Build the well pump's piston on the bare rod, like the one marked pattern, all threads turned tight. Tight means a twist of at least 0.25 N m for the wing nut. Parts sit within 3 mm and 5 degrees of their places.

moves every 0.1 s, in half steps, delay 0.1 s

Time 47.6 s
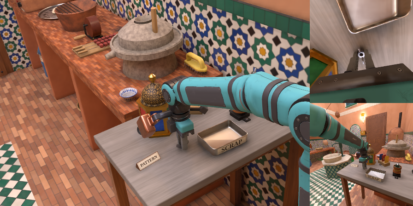C533 R501705494500600500540500408019

R520426513
R544406530
R568398545
R588400558
R598408566
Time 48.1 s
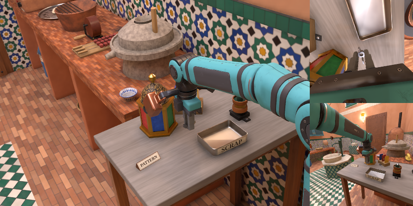C533 R511686500500600500540500408019

R603430570
R602452572
R603476570
R603490570
R603498570
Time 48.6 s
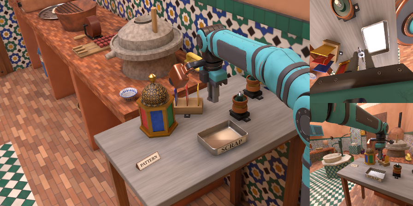C533 R534673517499600500540500408019

R601500569
R594500564
R582502557
R557504539
R534506523
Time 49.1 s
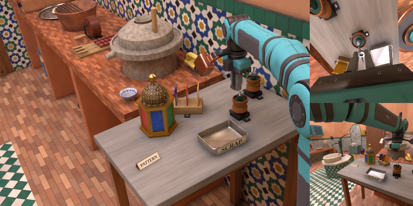C533 R556674533500600499540500408019

R514506508
R504506500
R501508498
R499506497
R501504498
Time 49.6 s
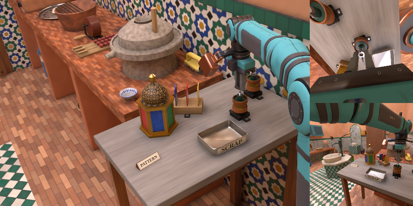C533 R559676535500600500540500408019

R499502497
hold
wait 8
R500496496
hold
hold
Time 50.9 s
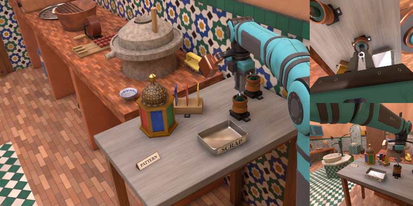C533 R559677535500600500540500408019

hold
R502504496509500504500
R502510494517500507500
R502508494517500507500
R500504496511500505500
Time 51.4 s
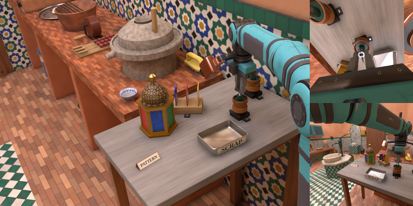C533 R560678534497600506539507408019

R498504499506500502500
R497502501
R499500502
R499500502
R499502497494500498500
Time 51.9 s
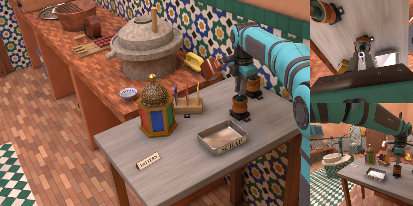C533 R559679535496599509539510409019

R500502496491500496500
R500504496487500494500
R502502496487500494500
R501502498489500495500
R501502498494502498500
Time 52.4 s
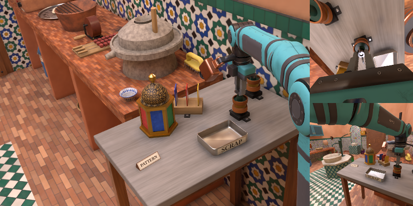C533 R559681535499600501540501408019

R500502496498516499500
R500498496500536500500
R500498496500560500500
R501498496500578500500
R501498496500588500500
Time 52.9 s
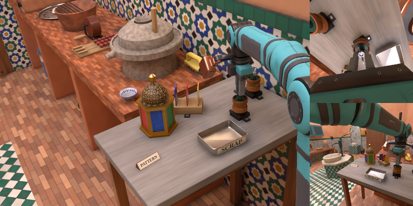C533 R559681535500600500513500401019

R500498496500590500500
R500498496500582500500
R501498496500566500500
R500498496500540500500
R500498496500518500500
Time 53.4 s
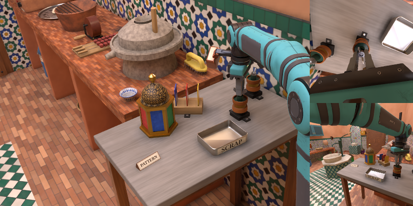C533 R559681535499600500451500413019

hold
hold
R500498496500500500537
hold
hold
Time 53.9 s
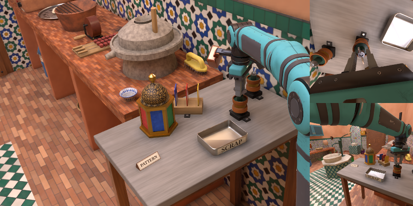C533 R559681534500600500448500415040

hold
R502498492
R511496468
R515494441
R502494431502496499500
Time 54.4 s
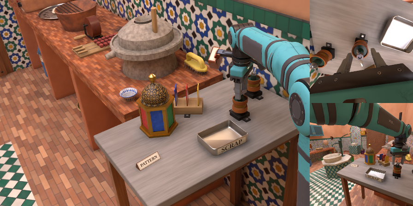C533 R560682531500600500448499415056

R479496440500494500500
R454498467500492500500
R440498493500492500500
R444498523500490500500
R462498542500488500500
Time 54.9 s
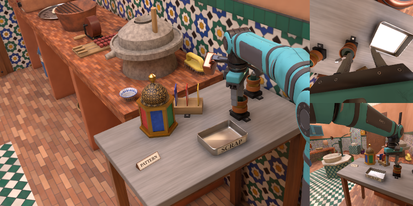C533 R553681523500600500452501412056

R493498551498486501500
R525498546500484500500
R553498524501484502500
R568496496501482502500
R562496466500482500500
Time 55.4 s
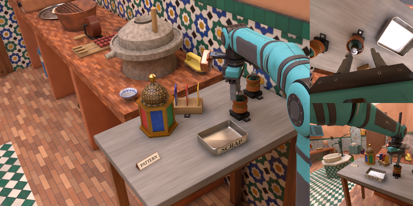C533 R556681532500600500463500407056

R544496447502480499500
R510498442502480499500
R478498450500480500500
R451498472499478498500
R442498497500478498500
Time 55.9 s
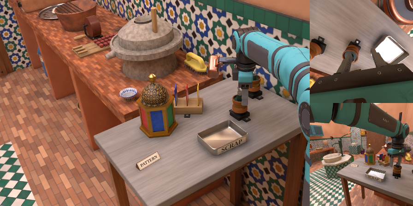C533 R560681522500600500479500402057

R452498526500476500500
R474498544498476502500
R509498549500476502500
R541498543500476500500
R563498522500476500500
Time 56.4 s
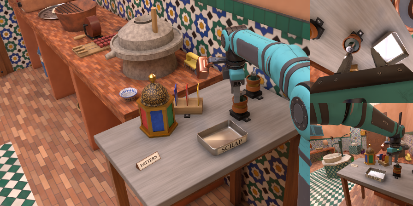C533 R555681529500600500499500400055

R572498497500476500500
R560498467502476500500
R535496449502476500500
R497498445500476500500
R467496454500476498500
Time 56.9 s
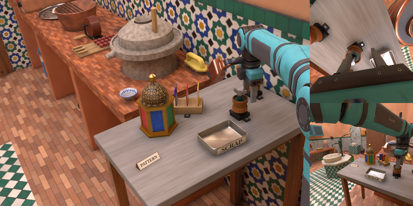C533 R567682526499600500519501402057

R446498476500476498500
R442498502500478500500
R461500532498478499500
R487498550498478499500
R521498555499480502500
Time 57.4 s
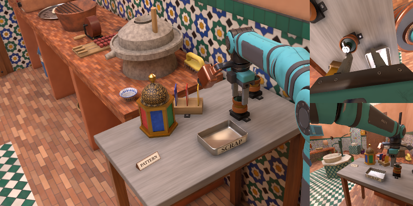C533 R557682525501600500537500407055

R549498547501480503500
R565498522502482501500
R566496493501482498500
R545496463501484498500
R518496446500484500500
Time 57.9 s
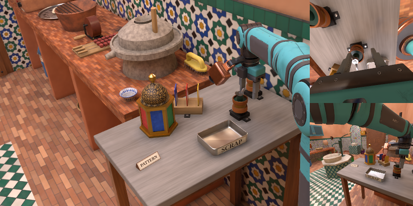C533 R568682531500600500552500415057

R481498443500486500500
R456498454500488500500
R442498482500488500500
R446498510500490500500
R467498540500492500500
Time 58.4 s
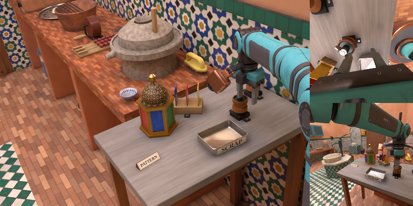C533 R562682523500600500561500421056

R492498555500494500500
R524498553500494500500
R545498542
R542498525
hold
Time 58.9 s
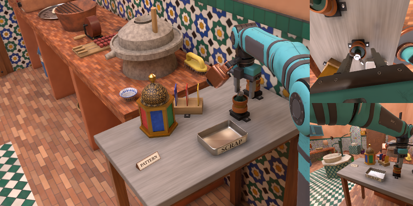C533 R564682534500600500565500424056

hold
R500498497500500500500
hold
hold
R485498496
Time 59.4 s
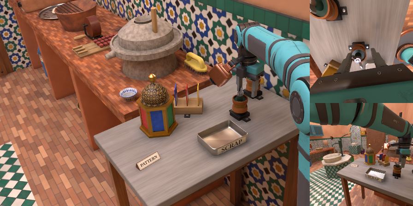C533 R566682535500600500565500424056

R471498497
R466498497
R470498498500500500460
R481498497500500500460
R493496496500500500460
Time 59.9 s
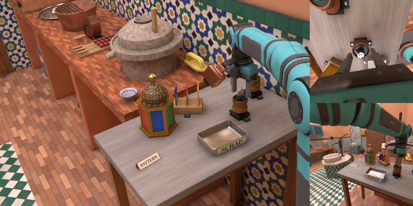C533 R560682535500600500565500424044

R500496497502500501467
hold
hold
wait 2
R500496497500504500500
R500496497500524500500
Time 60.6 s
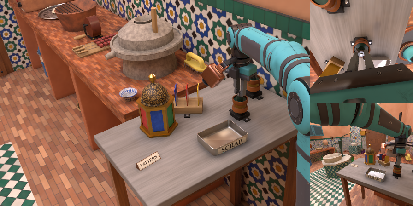C533 R559682535500600500565500424018

R500496497500550500500
R500496497500582500500
R500496496500606500500
R502496496500614500500
R501496496500610500500
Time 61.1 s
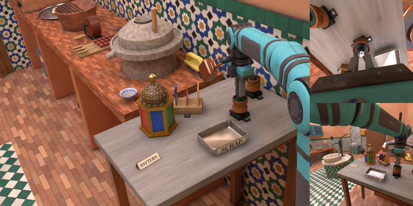C533 R559682535500600500521500402018

R500496496500598500500
R501496496500584500500
R501496496500564500500
R500496496500546500500
R500496496500528500500
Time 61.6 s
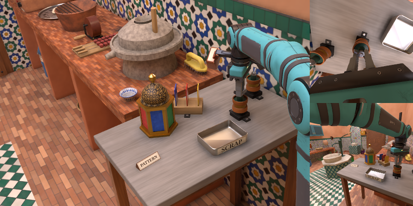C533 R559682535499600500449500414019

hold
hold
hold
R499496496499504498537
hold
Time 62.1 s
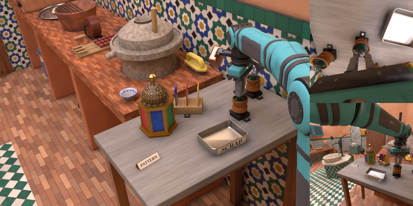C533 R559682535500600500440500420019

hold
hold
R502490499
R500476497
R500450497
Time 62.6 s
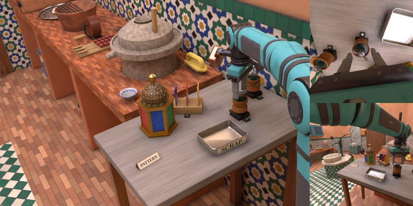C533 R559682534500600500439500421056

R500422497
R500398497501500502524
R500386497
R500394497500500500500
R499418498
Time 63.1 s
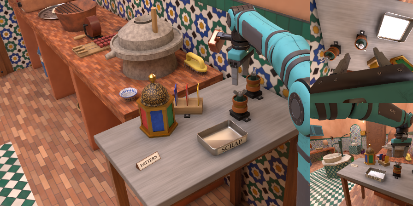C533 R559664534499600500439500421080

R499448498
hold
hold
R500498497
hold
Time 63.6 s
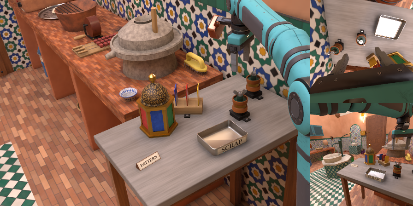C533 R559652535500600500439500421080

hold
hold
hold
hold
hold
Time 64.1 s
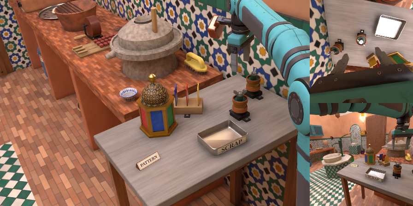C533 R559652535500600500439500421080

hold
hold
hold
hold
hold
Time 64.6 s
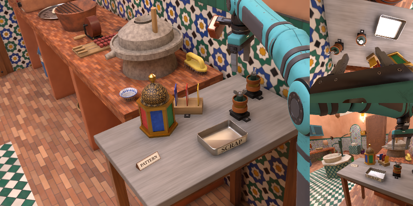C533 R559652535500600500439500421080

done
